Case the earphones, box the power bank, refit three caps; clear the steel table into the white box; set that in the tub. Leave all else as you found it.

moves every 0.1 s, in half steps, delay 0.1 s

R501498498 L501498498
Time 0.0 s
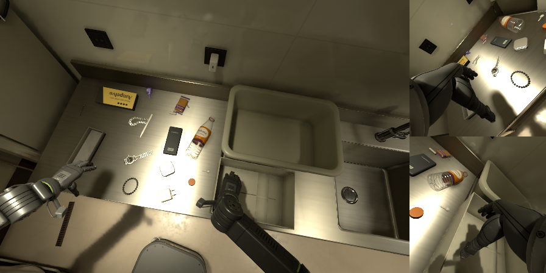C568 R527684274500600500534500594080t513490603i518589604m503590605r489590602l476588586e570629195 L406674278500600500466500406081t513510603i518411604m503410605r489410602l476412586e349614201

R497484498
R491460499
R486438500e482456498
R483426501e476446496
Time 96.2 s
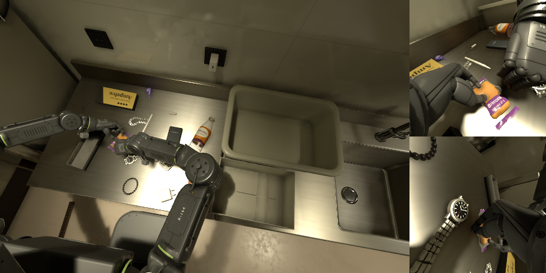C568 R423714320490591541403500475000t505537603i515537603m505538553r491536547l482535543e508641278 L413711334532588466426500432010t513476605i513445605m506463562r492466555l482467550e329646289

R503502495 L501504498t500492498i501504499l500500499
R504502493 L501506498t501482494i502514496m500500497r500500498l501500498
Lt502473489i504523491
R506500492 Lt502477490i504521491r500500497l501500498
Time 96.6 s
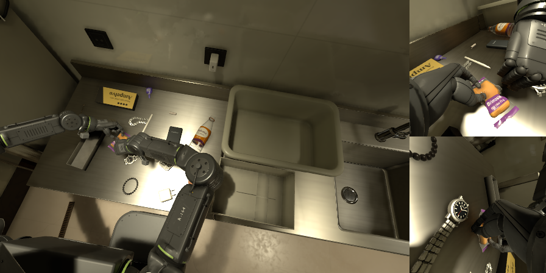C568 R423714320490591541403500475000t505537603i515537603m505538553r491536547l482535543e508641278 L413712334532588466426500432000t514468603i514451603m506463561r492466554l482467549e329646289

R504502491 Lt501487494i502512495m500500497l501500498
R504502491 Lt499492497i500507498r500500498
R506502492 Lt500496499i501504499m500500497r500500498l500500498
R506502492 Lt499498500i500502500m500500497r500500498l500500498
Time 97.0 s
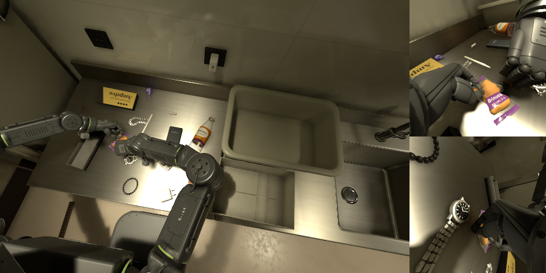C568 R423714319490591541403500475000t505537603i515537603m505538553r491536547l482535543e509641277 L413712334532588466426500432000t514465602i514453603m506463557r492467552l483467547e329646289

R506502492 Lt499499500i500501500r500500498
R506502492 Lt498500501i499499501r500499498l500499499
Lt498501501r500499499
R506500492 Li499498501m500500501r500499500l500499500
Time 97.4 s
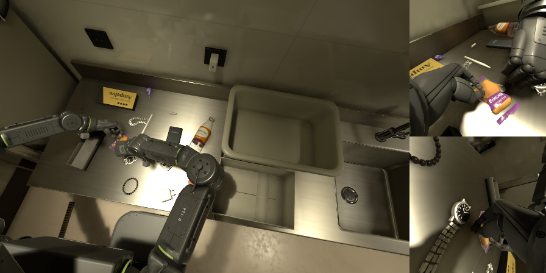C568 R424714319490591541403500475000t504537603i515536603m505538553r491536547l482535543e509641277 L413712334532588466426500432000t514467603i514452604m506463555r492466550l482467545e329646289

Li500499500m500500502r500499502l500500501
R506500492 Lm500500503l500500502
R504500493 Li500499500m500500503r500500502
R504500493t510510497i501495497 Lt499501500l500500502
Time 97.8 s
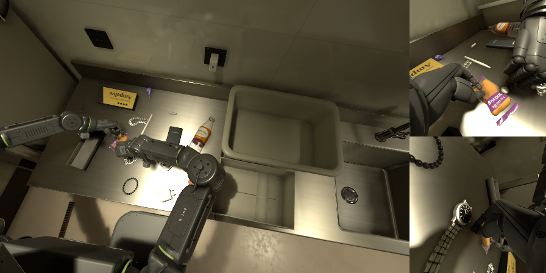C568 R424714318490591541403500475000t504538603i516534602m505538553r491536547l482535543e510640277 L413712334532588466426500432000t514467604i514451604m506463557r492465551l482466546e329646289

Rt510511497i501493497 Lm500500502r500501502
Ri501496498
hold
Rt508497502i498508503m500499503r500499502l501499502 Lm500500501
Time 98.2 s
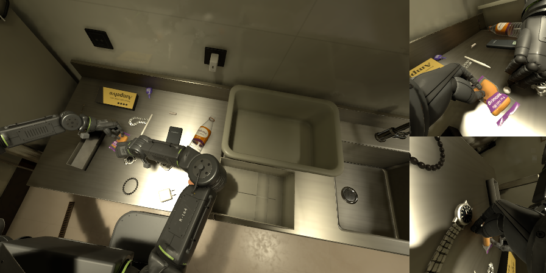C568 R425714317490591541403500475000t506541602i516532602m505538553r491536547l482535543e510640277 L413712334532588466426500432000t514468604i514451604m506463559r492466553l482466548e329646289

Rm500499505r500498505l501498504 Ll501501501
Rm500499507r500498506l501498505
R502498497t506496502m500500503r500499502l500499502 Li499499501
R504474491500502500500t506488503i498514504m500500502r500500502l500500501 L498498503t499504501i499497501m499500501r500500501
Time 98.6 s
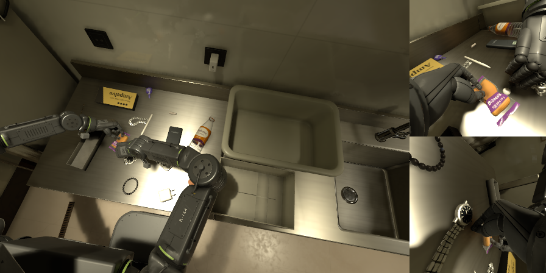C568 R425714317490591541403500475000t506540603i515536603m505537558r491534552l482533547e510640277 L413712334532588466426500432000t514468604i514451604m506463560r492466553l482467549e329646289

R508442481499506502500t506474503i497529504m500500502r500500502l500500501e513448487 L494496506t499510501i499492501m499500502l500500501
R523404472494526506500t506465502i497537502m500500504r500500502l501499502 L490494508t499514501i499490501r500500502
R544380467487548508500t504472500i499529499m500500503r500500502l500500501e530368451 L490490508t499513500i499489500l500500501
R571376461483566511500l500500501e555380428 L490484508t499512500i499490500
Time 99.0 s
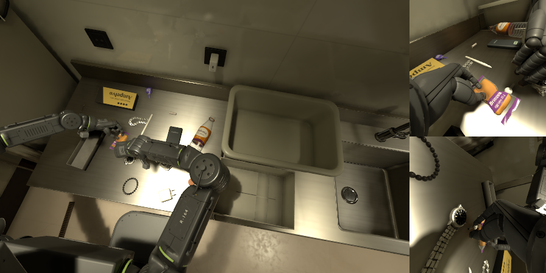C568 R427704315492591540402499483025t512513606i512565608m505537562r491534554l482532549e513626273 L412711335532588466426500432008t513475604i513445605m505463562r492466555l482467550e329647289

R594384457482576512500l500500501 L490478508t499510500
R615400454481580514500t500498499 L493474507t500505500
R629414454481580514500r500499501 L494472506t500499500i500501500e499482502
R638426455481582514500 L494470506501498503500i500502500e499480502
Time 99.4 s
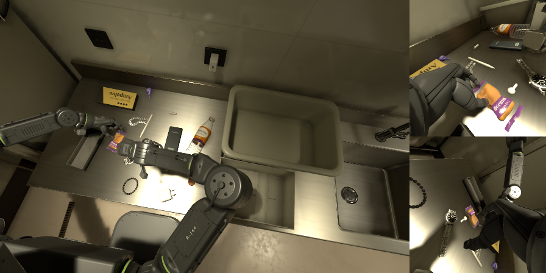C568 R440688309500594534402493518040t513504605i513575605m505537562r491534555l482532550e523616262 L411709337532588466426500433023t512485604i512437605m505463562r492466555l482467550e328646288

R641436454481582514500 L496470502503496507500t500497500e502472501
R640446451481580514500e592538364 L504468486513484520500i500502500e507430500
R639454450481578514500 L514468468522474536500e519392501
R636462451482574512500 L522470452528466548500e537376503
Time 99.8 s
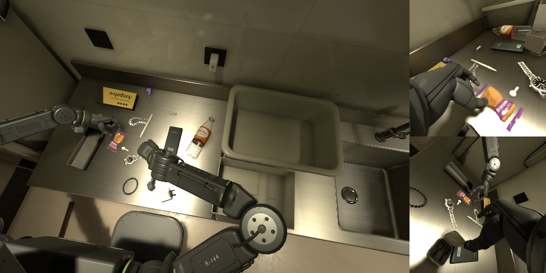C568 R462677302505597523420490559040t513503604i513575605m505537562r491533556l482532550e540617240 L410704337529590468428499430019t513483604i512438605m505463562r492466555l482467550e328641288

R630468452482572512500 L528474444532462550500e543404507
R629474451482572509500 L531480442535458552500e557440519
R633478451481574511500 L534486441540454555500
R630480449481572511500 L538486443543452558500
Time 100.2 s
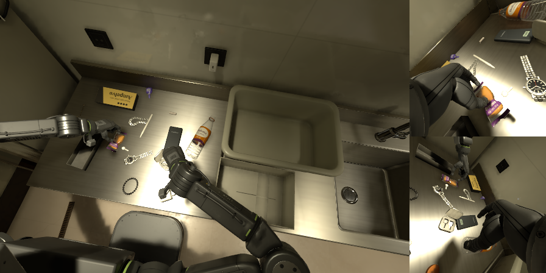C568 R486671293504599510455492589040t513503604i513575605m505537562r491533556l482532550e551629215 L414701328503599488447491416018t513482604i513439605m505463562r492466555l482467550e337623290

R614486455483564511500 L539488444543454555500e658450540
R586490464487548506500 L535492451536462548500e660446527
R552494477491530503500 L520496466523476530500e619460512
L508496481513486516500e567478504
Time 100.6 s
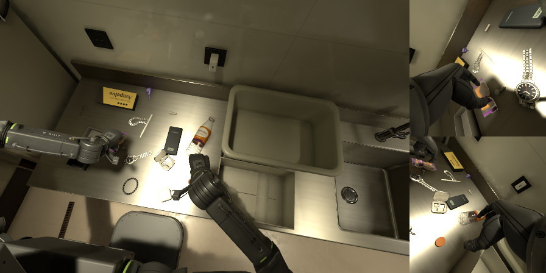C568 R503669287500600501487499599040t513503604i513575605m505537562r491533556l482532550e553638205 L419700320475597506470498405018t512482604i513439605m505463562r492466555l482467550e360615295

L500498493
L497500498501498503500
hold
R501500498
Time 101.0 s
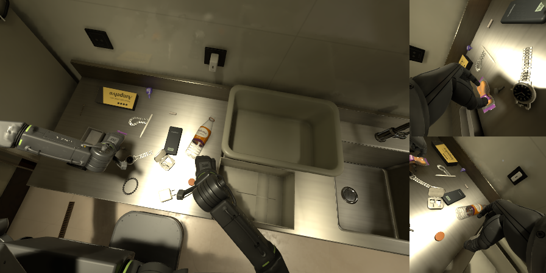C568 R505669286500600500491500600040t513503604i513575605m505537562r491533556l482532550e553639204 L419699319470595509474501404018t512482604i513439605m505463562r492466555l482467550e363614296

L501506498500502500500
L502522501500510500500
L501542503500516500500
L499556504498518499500
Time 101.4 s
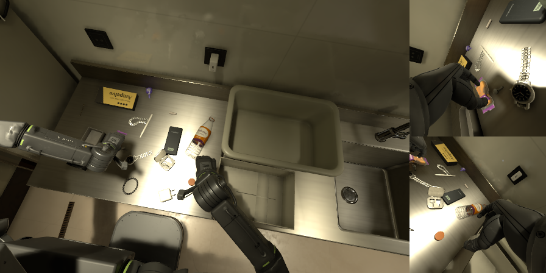C568 R505669286500600500491500600040t513503604i513575605m505537562r491533556l482532550e553639204 L420701319470595509471500404018t512482604i513439605m505463562r492466555l482467550e363616296

L497562505498516499500
L492558504e502536511
L491546503500506500500
L492530502
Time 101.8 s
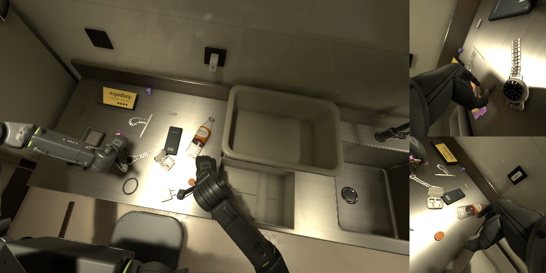C568 R505669286500600500491500600040t513503604i513575605m505537562r491533556l482532550e553639204 L420710321471595511464499407018t512482604i513439605m505463562r492466555l482467550e363621298

hold
L496504499
hold
hold
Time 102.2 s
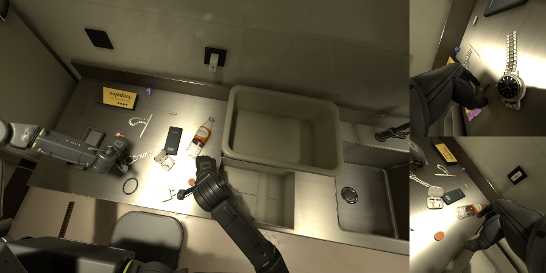C568 R505669286500600500491500600040t513503604i513575605m505537562r491533556l482532550e553639204 L419713321471595511463500407018t512482604i513439605m505463562r492466555l482467550e363623299

Lt501492499i501507499r500500499l500500499
Lt501485497i502514497m500500497r500500497l500500498
Lt500501500i500499500m500500501r499500500l500500501
L497500498r500500501l500500501
L496500499t499510502m500500502
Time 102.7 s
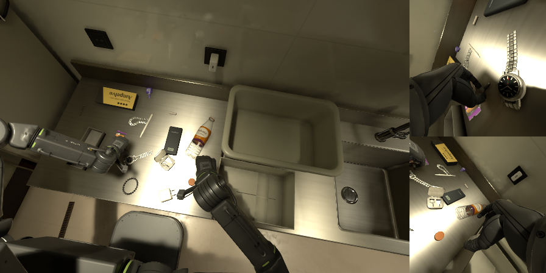C568 R505669286500600500491500600040t513503604i513575605m505537562r491533556l482532550e553639204 L419713321471595511463499407009t513476603i514445604m505464561r492467554l482467549e363623299

Lt500504501
Li499498501
hold
hold
Li500499500
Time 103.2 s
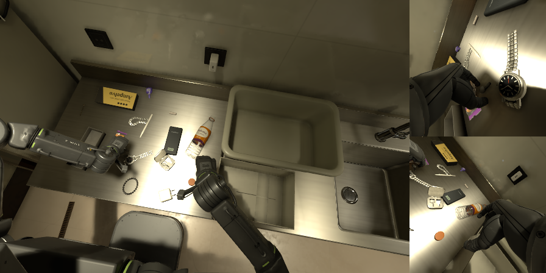C568 R505669286500600500491500600040t513503604i513575605m505537562r491533556l482532550e553639204 L418713321471595511463500407018t513482605i512439605m505464562r492466555l482467550e363623299

Lt500497500i500502500
Lt500494500i500506500
hold
Lt500494500i500507500
Lt500495500i501508500
Lt500495500i501508500
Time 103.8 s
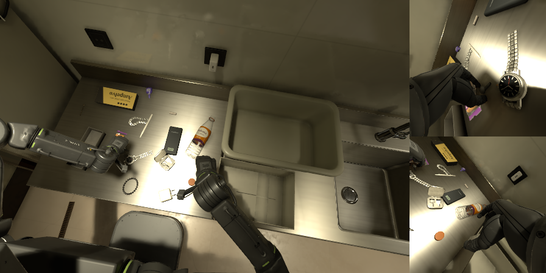C568 R505669286500600500491500600040t513503604i513575605m505537562r491533556l482532550e553639204 L418713321471595511463500407011t512477605i512443606m505464562r492466555l482467550e363623299

Lt500495499i501509499
Lt500495500i501509499
Lt500498499i501505498
Lt501494498i502509497m500500499r500500499l500500499
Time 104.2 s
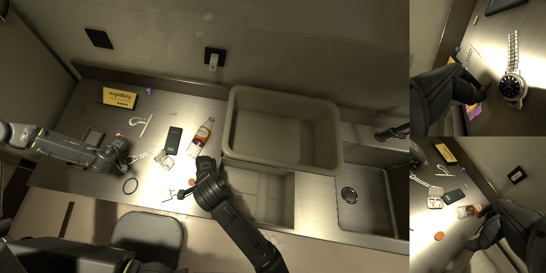C568 R505669286500600500491500600040t513503604i513575605m505537562r491533556l482532550e553639204 L418713321471595511463500407004t512472605i513449607m505464562r492466555l482467550e363623299

Lt501490497i502512496m500500497r500500497l501500498
Lt501489497
Li501510497m500500497l501500498
Lm500500497r500500498l501500498
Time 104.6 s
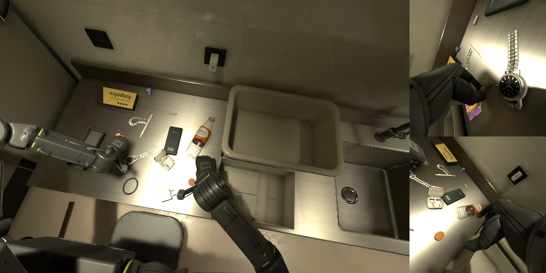C568 R505669286500600500491500600040t513503604i513575605m505537562r491533556l482532550e553639204 L418713321471595511463500407002t512472605i513451606m505463560r492466553l482467548e363623299

Lr500500498
hold
Lt502490497m500500497r500500498l500500498
hold
L498498496
L498494496m500500498r499499498l500499498
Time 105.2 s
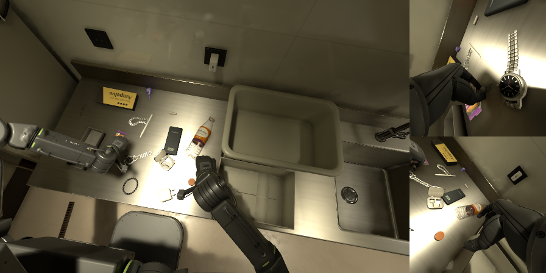C568 R505669286500600500491500600040t513503604i513575605m505537562r491533556l482532550e553639204 L418713321471595511463500407002t513472605i513451606m505463555r492467550l483467545e363623299

L498486499
L498476499t500495499m500499498
L498462499t500497499i501505498r500499499l500499499
L501446498t499501501i500500501m500501509r500500507l500501507
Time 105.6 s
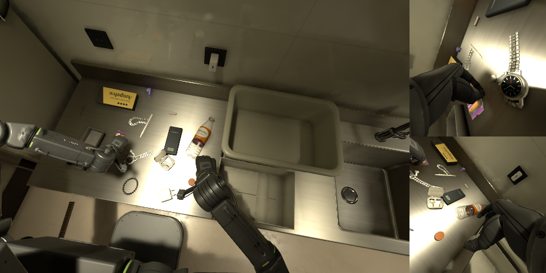C568 R505669286500600500491500600040t513503604i513575605m505537562r491533556l482532550e553639204 L418711321471595511463499407000t513466603i514457604m505462553r491466548l482466543e362622298

L502452497t499499501i500500501l500501507
Li500501501
L501486498t500496500i500502500
Lt500497499i500503499
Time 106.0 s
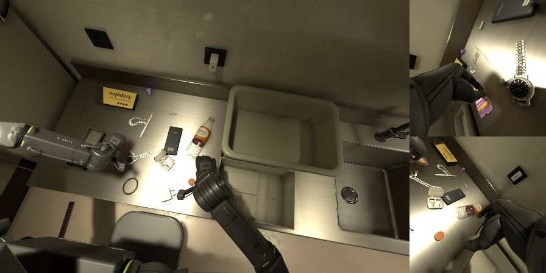C568 R505669286500600500491500600040t513503604i513575605m505537562r491533556l482532550e553639204 L419705321471595511463500407000t513467605i514456606m505464562r492466555l482467550e361618296

Lt501492497i502508497m500500498r500500499l500500499
Lt500494498i501507498m500500497r500500497l501500498
L501500496498508499500t501496499i501504499m500500498r500500498
L508504491498522496500t500503500i499496500m501500500r500501500l501500500
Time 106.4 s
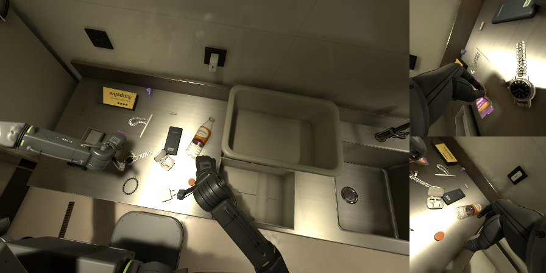C568 R505669286500600500491500600040t513503604i513575605m505537562r491533556l482532550e553639204 L419704321471595511462499408000t512466604i514457606m505464560r492466553l482467549e361618296

L513508487496536492500t500511500i498488500m500500502r500500502l500500501e461526501
L516510487496544492500t500513500i498485500e448534502
L519510486494548491500t500511500l500500501e441548502
L519508486494550491500r500500501e448542499
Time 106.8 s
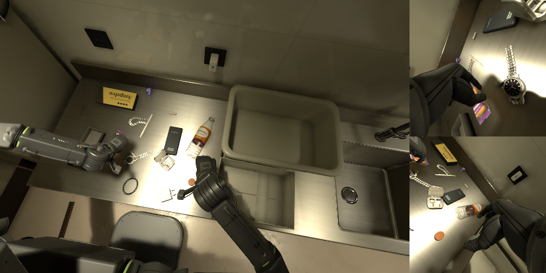C568 R505669286500600500491500600040t513503604i513575605m505537562r491533556l482532550e553639204 L422706319476596514446499416008t513476604i513446606m505464562r492466555l482467549e356620296

L519508486494550491500
L519508486494550491500
L517514489494544491500
L513522492496534492500
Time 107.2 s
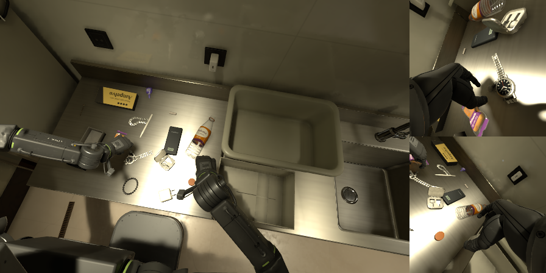C568 R505669286500600500491500600040t513503604i513575605m505537562r491533556l482532550e553639204 L426707317485598516423499436014t513480604i512442606m505464562r492466555l482467550e348626296

L505528496497524493500
L500532500
L497528501
L497518501
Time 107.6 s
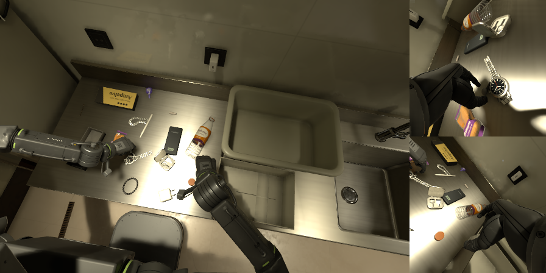C568 R505669286500600500491500600040t513503604i513575605m505537562r491533556l482532550e553639204 L427712317490598516417500445014t513480604i512442606m505464562r492466555l482467550e347630296

L498508499500500500500
L498502499
hold
hold
Lt500495500i500506500
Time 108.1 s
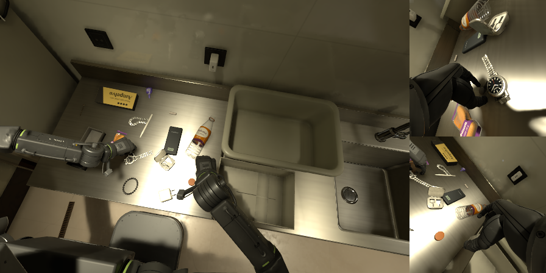C568 R505669286500600500491500600040t513503604i513575605m505537562r491533556l482532550e553639204 L427713317490598516417500445014t513480604i512442606m505464562r492466555l482467550e347631296

hold
Lt500495500i501507500
Lt500496500i501507500
Lt500496500i501507500
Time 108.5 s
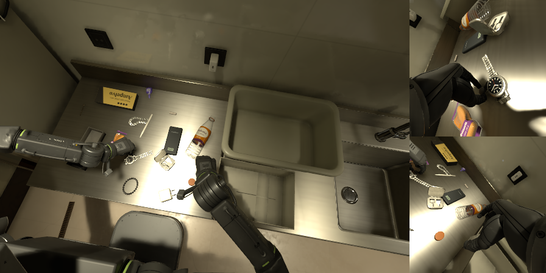C568 R505669286500600500491500600040t513503604i513575605m505537562r491533556l482532550e553639204 L427713317490598516417500445007t513475604i513448606m505464562r492466555l482467550e347631296

Lt500498500i501505499
Lt500496499i501507498r500500499l500500499
Lm500500498r500500498l500500498
Lt501495498i501505498m500500497
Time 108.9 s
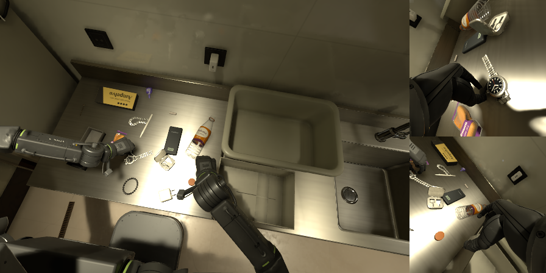C568 R505669286500600500491500600040t513503604i513575605m505537562r491533556l482532550e553639204 L427713317490598516417500445005t512475605i513450606m505464562r492466554l482467549e347631296

Lr500500498l500500498
Lm500500498r500500498
hold
hold
L497496501m500500499r500499499l500499499
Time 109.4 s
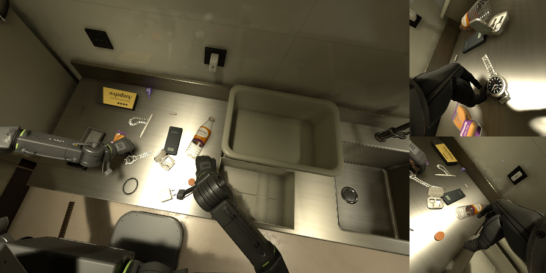C568 R505669286500600500491500600040t513503604i513575605m505537562r491533556l482532550e553639204 L427713317490598516417500445005t513475604i514450606m505464559r492466552l482467547e347631296

L498492503
L498486503e492502497
L498480503e491502496
L497470501
L500458500
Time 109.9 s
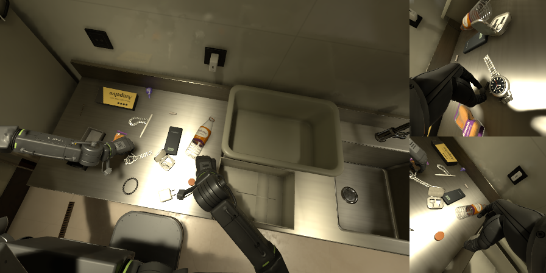C568 R505669286500600500491500600040t513503604i513575605m505537562r491533556l482532550e553639204 L427711318490598516417500445005t513475604i514450606m505463558r492465551l482466546e345630296

L509438497
L524420492
L556410484500498500500
L590412476e580438505
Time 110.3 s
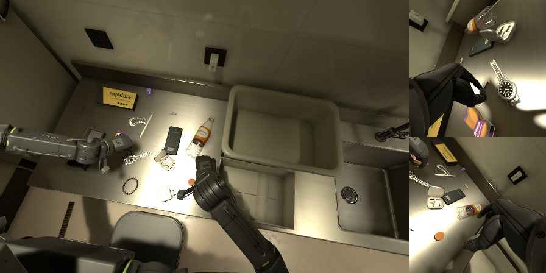C568 R505669286500600500491500600040t513503604i513575605m505537562r491533556l482532550e553639204 L429701318490598516417500445005t513475604i514450606m505463558r492465551l482466546e347623295

L621426470500496500500e613446510
L639444465e635462510
L645470462e645484510
L644496461501498498500e644506507
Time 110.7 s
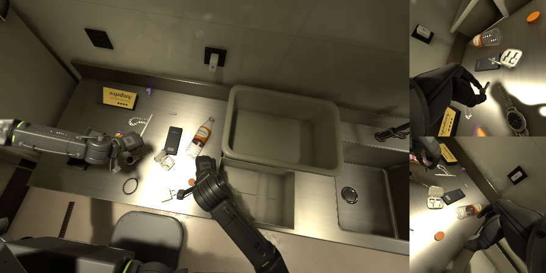C568 R505669286500600499491501600040t513503604i513575605m505537562r491533556l482532550e553639204 L448690314489598515418500443005t513475604i514450606m505463558r492465551l482466546e367616296

L623534466e630532507
L595568472501498498500e608554507
L560584482e577562508
L530584491e549564509
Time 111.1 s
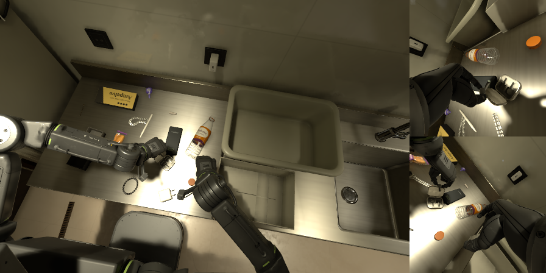C568 R505669286500600500491500600040t513503604i513575605m505537562r491533556l482532550e553639204 L467696309488598515418499442005t513475604i514450606m505463558r492465551l482466546e386622297

L509562497e524544507
hold
hold
hold
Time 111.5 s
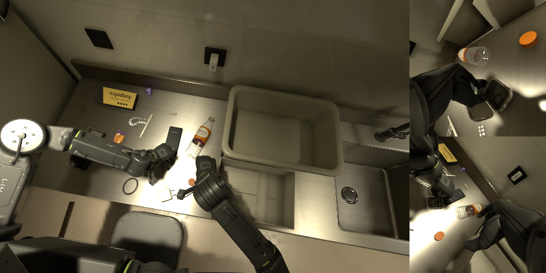C568 R505669286500600500491500600040t513503604i513575605m505537562r491533556l482532550e553639204 L470705308489598515418500442005t513475604i514450606m505463558r492465551l482466546e388627298

hold
hold
L497508498
L498516496e496526507
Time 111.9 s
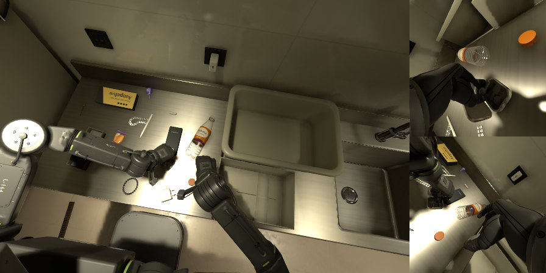C568 R505669286500600500491500600040t513503604i513575605m505537562r491533556l482532550e553639204 L470705308489598516418500442005t513475604i514450606m505463558r492465551l482466546e389627298

L498520496500502500500e494536508
L497518498e494540508
L498512499
Lt502495499i500504499m500500499
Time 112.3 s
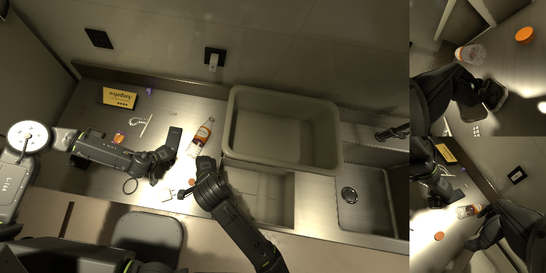C568 R505669286500600500491500600040t513503604i513575605m505537562r491533556l482532550e553639204 L470708308489598516418500443005t513475604i514450606m505463558r492465551l482466546e388632299

hold
hold
hold
Lt500498499i500502499
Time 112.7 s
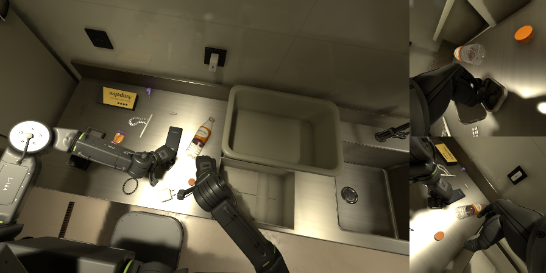C568 R505669286500600500491500600040t513503604i513575605m505537562r491533556l482532550e553639204 L470709308489598516418500443005t514474604i513450606m505463557r492465551l482466546e387633300

Lt499500500i501500500
Lt500501500i500499500
Lt500502500i500498500
Lt500502500i499498500
